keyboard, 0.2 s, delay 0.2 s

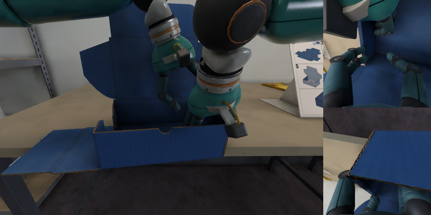R 110 168 269, 17 88 44, -97 24 -9, 12, tips 0 -17 145, 12 12 145, -12 11 144. L 65 109 315, 37 92 12, -92 38 -10, 46, tips 0 31 145, 12 -34 147, -12 -29 147. Base. Head 0 22. Camera 973, 0 37 93, 100 0 0

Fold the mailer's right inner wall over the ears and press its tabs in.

R> z20 thumb 0 -1 0 index 0 6 0 middle 0 1 1 L> x16 index 0 2 -1
